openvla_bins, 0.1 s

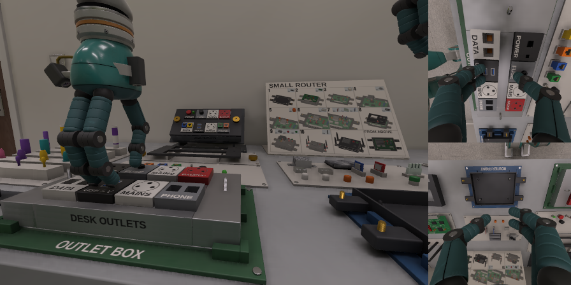R 264 -113 187, 0 99 16, -99 -2 11, 30, tips 0 -24 146, 12 23 147, -12 23 147. L -126 29 237, 1 98 18, 15 -18 97, 48, tips 0 32 146, 12 -32 148, -12 -32 148. Base. Camera 132, 0 -99 -16

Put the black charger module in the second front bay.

128 128 128 128 128 128 62 128 128 128 128 128 128 128 128 128 134 123 137 123 128 126 47 128 126 128 128 131 128 128 130 128 128 128 128
